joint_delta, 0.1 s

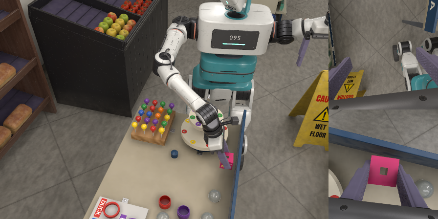R joints 90 15 -98 54 -67 67 -50, 609 -23 53, 4 40 -92, 100 -9 1, 47. L joints 146 58 -105 103 -53 115 -130, 340 300 353, 0 0 -100, 0 -100 0, 128. Torso joints 315. Base. Camera 1371 -206 1027, -73 -7 -68, -9 100 0

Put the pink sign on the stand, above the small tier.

R564538486573530521543495 L501499501498501501500500 T499 B500500500
